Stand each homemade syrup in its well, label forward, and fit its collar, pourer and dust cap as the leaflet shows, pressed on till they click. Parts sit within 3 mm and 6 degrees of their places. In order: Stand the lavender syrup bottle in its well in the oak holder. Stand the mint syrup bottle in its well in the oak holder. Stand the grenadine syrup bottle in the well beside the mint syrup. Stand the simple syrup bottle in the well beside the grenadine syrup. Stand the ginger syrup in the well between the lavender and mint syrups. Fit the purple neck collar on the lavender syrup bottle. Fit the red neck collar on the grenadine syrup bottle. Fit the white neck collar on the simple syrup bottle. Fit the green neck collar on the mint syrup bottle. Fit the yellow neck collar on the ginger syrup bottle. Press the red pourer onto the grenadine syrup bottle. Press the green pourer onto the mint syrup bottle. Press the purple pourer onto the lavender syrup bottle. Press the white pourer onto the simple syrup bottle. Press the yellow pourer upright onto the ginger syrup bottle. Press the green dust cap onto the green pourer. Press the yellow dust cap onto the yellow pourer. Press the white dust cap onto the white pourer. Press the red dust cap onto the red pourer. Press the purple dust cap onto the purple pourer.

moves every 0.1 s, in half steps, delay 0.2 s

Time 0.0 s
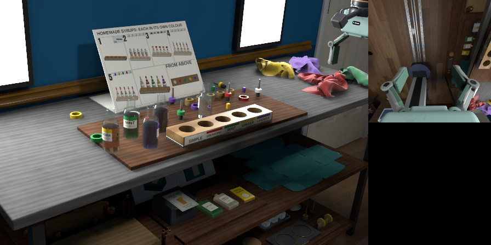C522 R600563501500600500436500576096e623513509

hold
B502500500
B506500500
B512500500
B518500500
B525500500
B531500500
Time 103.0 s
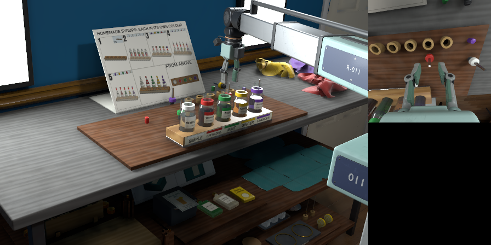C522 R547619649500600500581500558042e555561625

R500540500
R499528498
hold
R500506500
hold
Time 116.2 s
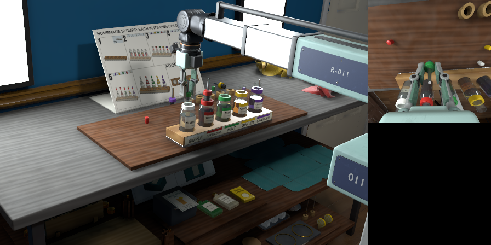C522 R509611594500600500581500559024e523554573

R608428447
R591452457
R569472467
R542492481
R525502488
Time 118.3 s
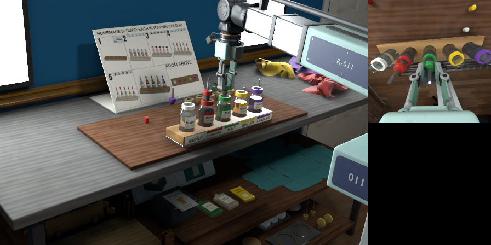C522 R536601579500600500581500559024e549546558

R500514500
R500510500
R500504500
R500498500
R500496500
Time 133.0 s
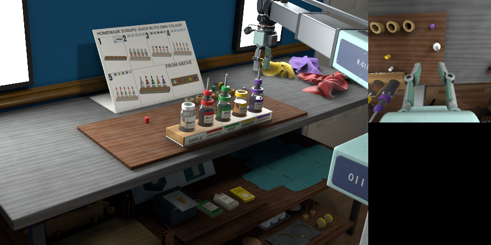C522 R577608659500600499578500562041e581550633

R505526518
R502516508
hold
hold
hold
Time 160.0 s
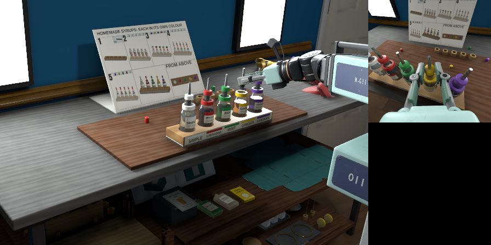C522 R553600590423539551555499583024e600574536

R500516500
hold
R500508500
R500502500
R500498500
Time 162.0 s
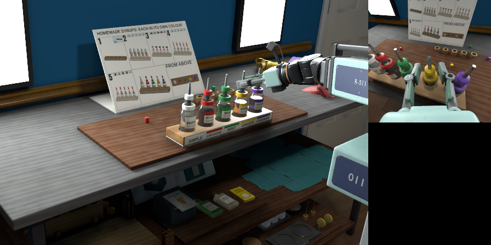C522 R553602590423539551555499583042e600575536

R501428502506500503500
R500414512499500503500
R495410528490502503489
R487420563477504504500
R480440597467506503500
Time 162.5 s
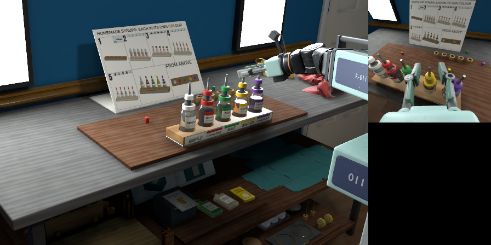C522 R553591590423537552555497583042e601567536

R472466629456510500500
R471490646450514497500
R470508653445520492500
R470520653441524490500
R472530652440528488500
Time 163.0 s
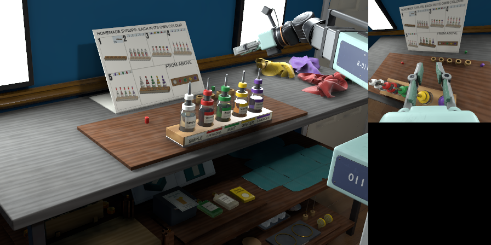C522 R549580609425548546559517579031e596553559

R471534650441532485500
R473540649442536483500
R473546647442540480500
R474556644443546477500
R475566641446550474500
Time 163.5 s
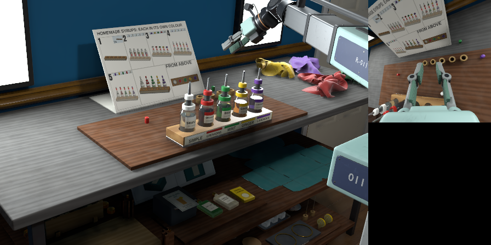C522 R543586640438571534575539554031e583547596

R475578634449554472500
R479588628450558469500
R481604612453562467500
R484616597456562463500
R489624573462560462500
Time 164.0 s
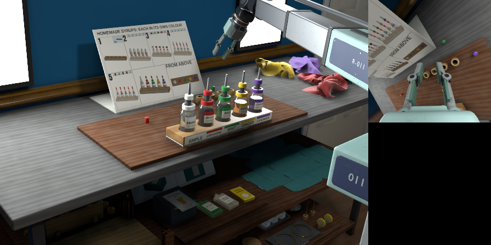C522 R538600668462590520593537509031e566549633

R493618552469556462500
R496600530477546467500
R500572516483534475500
R501548506490522483500
R499530503496514489500
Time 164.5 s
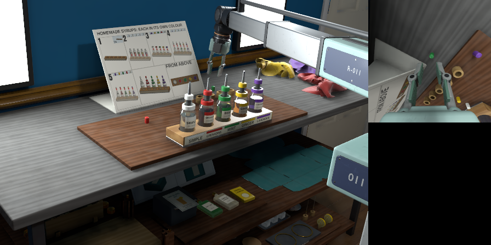C522 R536623683491600504593510464031e548565657

R500518500
hold
hold
hold
R499512498
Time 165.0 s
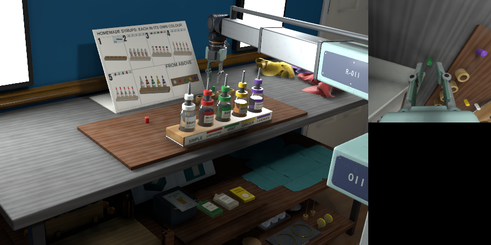C522 R536630684500600500589500454031e543571660

R499524498
R499534498
R498534501
R498528501
R499522503
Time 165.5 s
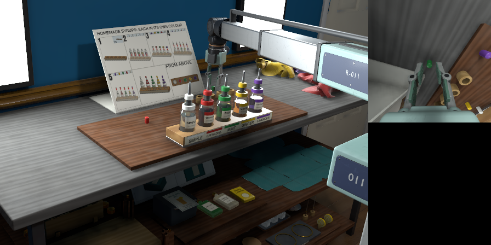C522 R536634684500600500589500454031e543574660

R500514500
hold
hold
R500500500498500501470
hold
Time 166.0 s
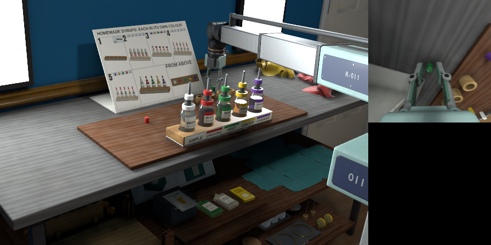C522 R536637684500600501589500454031e543578660

hold
R500500500500500500500
hold
hold
R500494500
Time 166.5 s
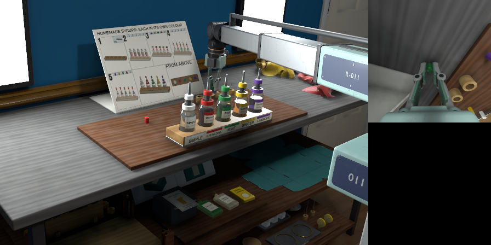C522 R536637684500600500589500454013e543578660

R500484500
R500466496
R500448488
R500442484
R500448484
R501466486
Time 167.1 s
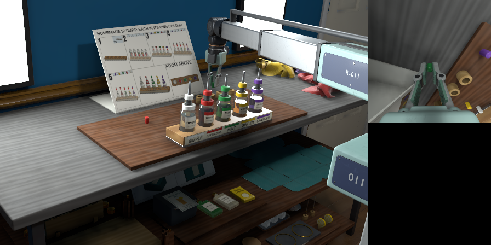C522 R536632683500600500589500454013e543574660

hold
hold
hold
hold
R500494488
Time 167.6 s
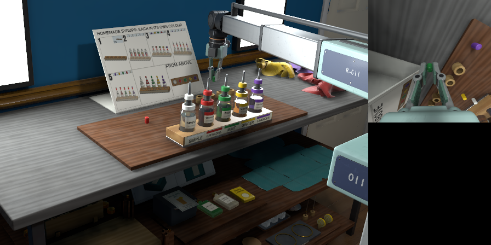C522 R536626681500600500589500454013e544568657

R501486469
R501470437
R502456407
R502444379
R502440363
R503436356
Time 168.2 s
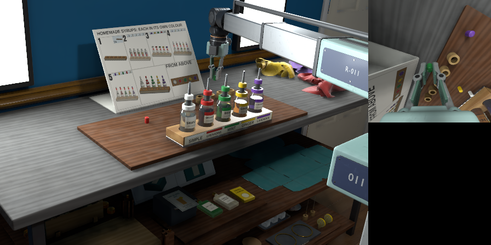C522 R536621671500600500589500454013e544564649

R502434354
R503434353
R503434353
R502434354
R503434353
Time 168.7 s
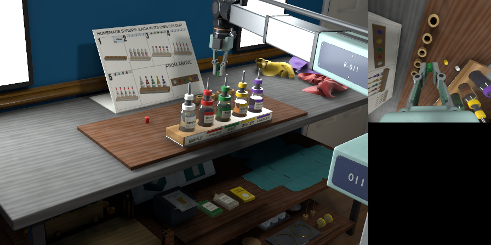C522 R536608641500600500589500454013e545553621

R503434353
R503434353
R502434354
R503436356
R501440361
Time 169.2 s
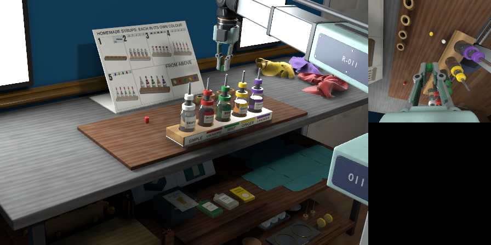C522 R537593608500600500589500454013e548539586

R503448372
R501464398
R503482425
R502498455
R501506474
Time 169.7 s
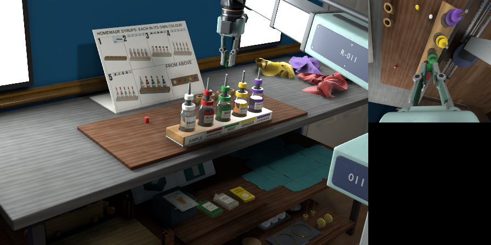C522 R537584586500600500589500454013e549531565

R499508487
hold
hold
hold
R497508495
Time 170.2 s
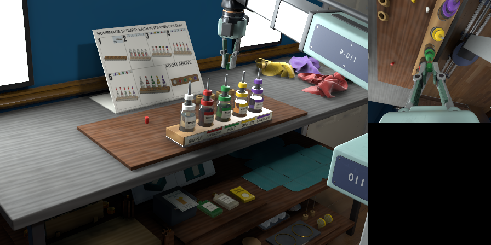C522 R537584581500600500589500454013e549532560

R494514490
R494522490
R496524493
R499526498
R500526500
R500524500
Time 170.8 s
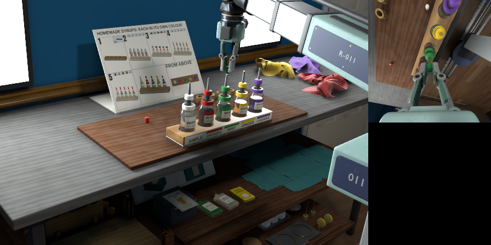C522 R536587579500600500589500454013e549534558

R500522500
R500520500
R500518500
R498516501
hold
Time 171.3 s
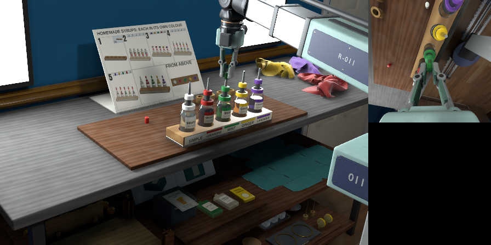C522 R536592579500600500589500454013e549538558

R500510500
R500504500
R500498500
R500496500
R502494499
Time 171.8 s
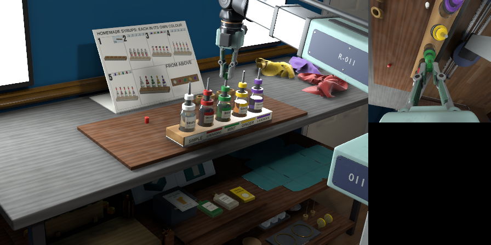C522 R536592579500600500589500454013e549538558

hold
hold
hold
hold
R500502500
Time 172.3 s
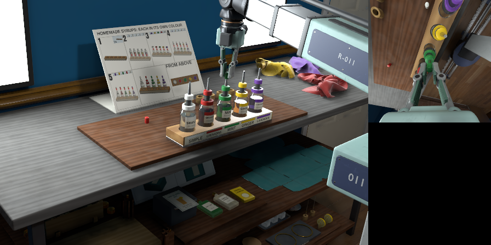C522 R537591579500600500589500454013e549538558

R500504500500500500517
hold
R500502500
hold
R500500500
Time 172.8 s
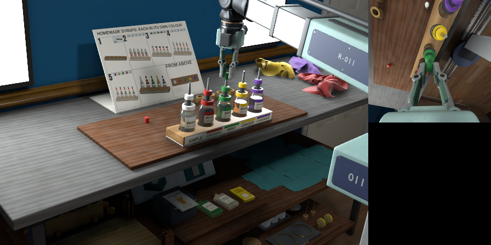C522 R537592579500600500589500454025e549538558

R500486500
R500470504
R503450517
R506442535500502500500
R513464566
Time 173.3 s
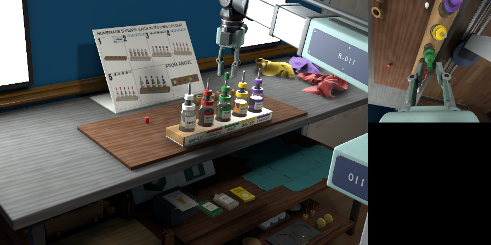C522 R537590579500600500589500454030e549537558

R518500596500504500500
R521542617
R523572625500504500500
R524592622
R525602620502504499500
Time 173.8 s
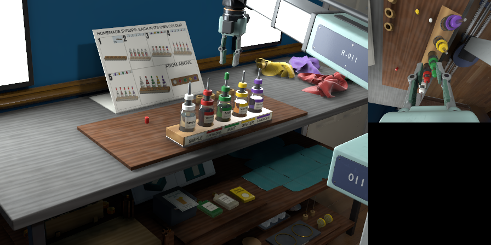C522 R539586593500600500588500453030e550533571

R522612612
R521618605502504499500
R516620588
R513616571500504500500
R510596545
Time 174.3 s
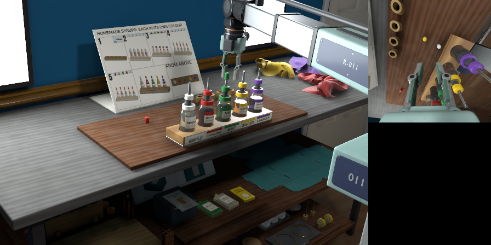C522 R544606617500600500587500451030e553550594

R506574527
R502548512
R500530504
R501518502
hold
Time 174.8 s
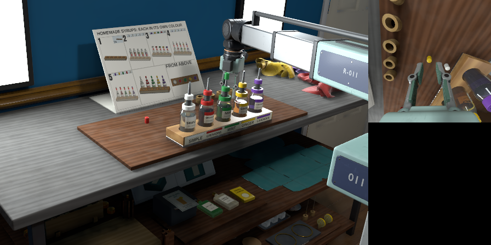C522 R546625627500600500586500449030e554567604

hold
R500500500
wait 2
R500510500
R500522500
R500534500
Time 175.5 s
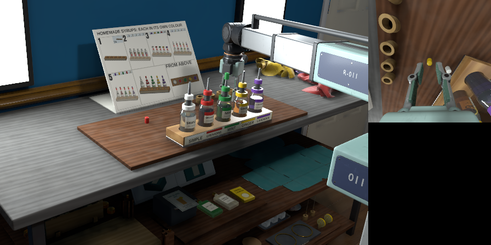C522 R546627627500600500586500449030e554568604

R500534500
R500530500
R500524500
hold
hold
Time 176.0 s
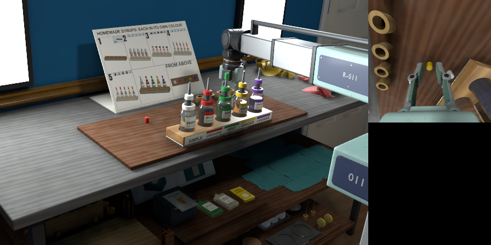C522 R546633627500600500586500449030e554573604

hold
R500500500500500500470
hold
hold
hold
hold
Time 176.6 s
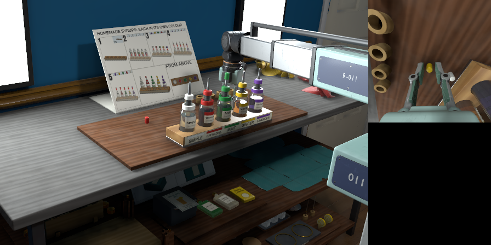C522 R546634627500600500586500449019e554575604

hold
R500498500
R499488498
R500476496
R502456483
R505442469
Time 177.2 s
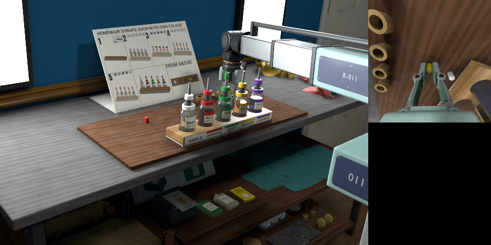C522 R546634627500600500586500449013e554574604

R505446460
R506458462
R503478473
R502490487
hold
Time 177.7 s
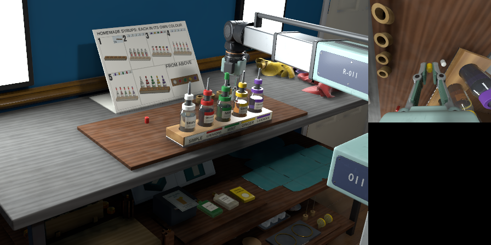C522 R546624621500600500586500449013e555566598

hold
hold
R500484500500508500500
R501464497500518500500
R502428492500538500500
R503394485500554500500
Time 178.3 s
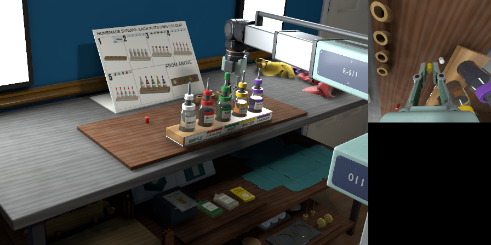C522 R547622620500600500585500447013e556565597

R505370469500570500500
R509358451500578500500
R516362427500582500500
R521372407500584500500
R523396392500580500500
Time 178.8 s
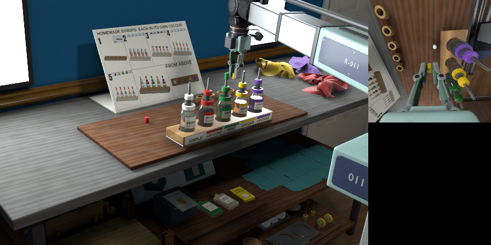C522 R548599615500600500556500417013e557547593

R523420388500574500500
R520458406500560500500
R516490431497544499500
R509512463497530499500
R503520482497518499500
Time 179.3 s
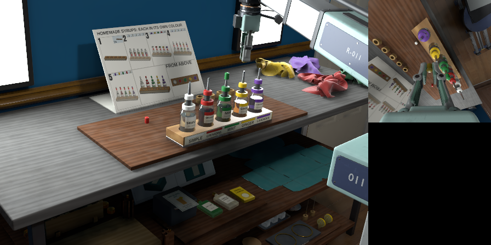C522 R552582594500600501508501400013e561530573

R500516493500510500500
hold
hold
hold
R493508500
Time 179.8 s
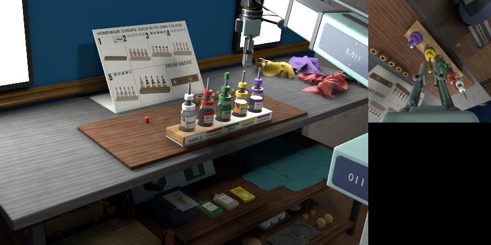C522 R553584591500600500497500400013e562532568

R488514500
R488522500
R493524500
R497526499
R500526500
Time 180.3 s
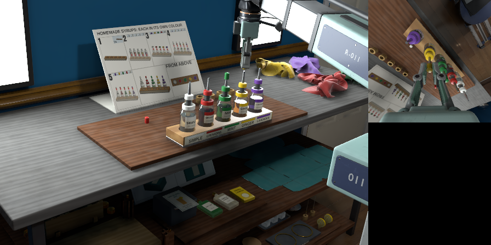C522 R551587591500600500497500400013e561533568

R500524500
R500522500
R500520500
R500518500
R500516500
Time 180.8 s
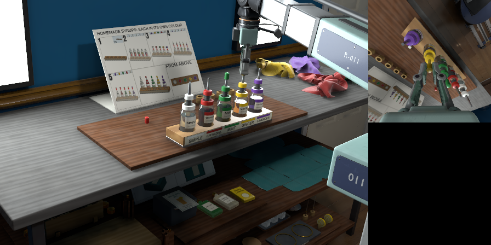C522 R551592591500600500497500400013e561538568

hold
R500508500
R498502501
R498498501
R498494501
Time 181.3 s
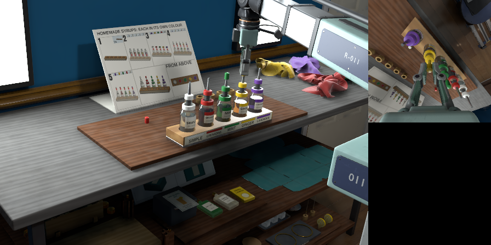C522 R551592591500600500497500400013e561538568

hold
hold
hold
hold
R500500500
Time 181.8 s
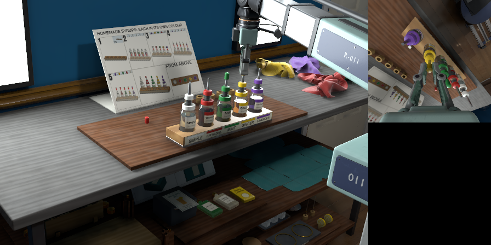C522 R551591591500600500497500400013e561538568

R500504500500500500517
hold
hold
hold
R500498500
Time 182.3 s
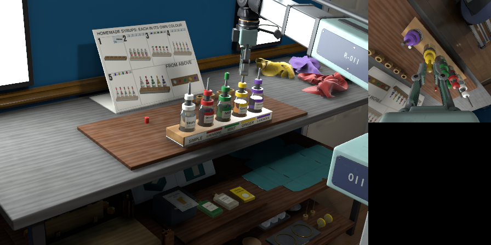C522 R551592591500600500497500400027e561538568

R500484500500504500500
R500464504500510500500
R499438519500526500500
R499422538500542500495
R497448566500556500500
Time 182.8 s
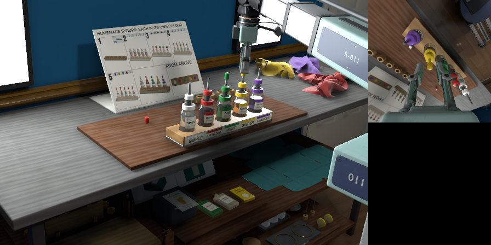C522 R551589591500600500494500400031e561536568

R496494590500564500500
R498558598500570500500
R500606592500572500500
R501640573500560500500
R501656555500544500500
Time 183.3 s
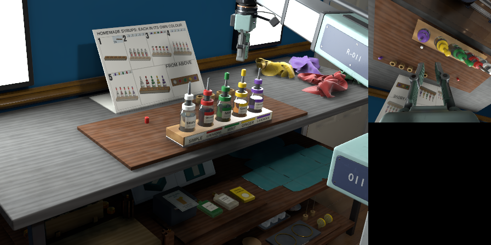C522 R550586606500600500455500411026e560531581

R504658535
R506650522
R506622510
R503592505
R503560501
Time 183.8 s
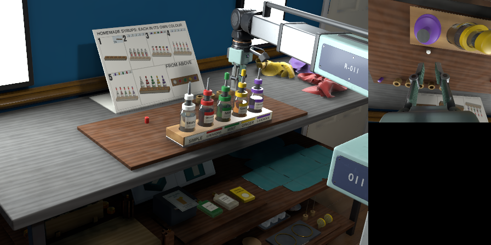C522 R551616616500600499435500424026e559556592

R502538499
hold
R500508500500502500500
R500502500
hold
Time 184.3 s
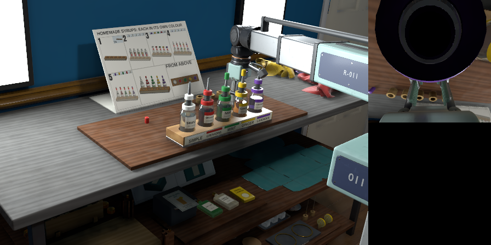C522 R551627616500600500435500424026e560568593

hold
R502510496
R508522493
R508532493
R504534495
R502530499
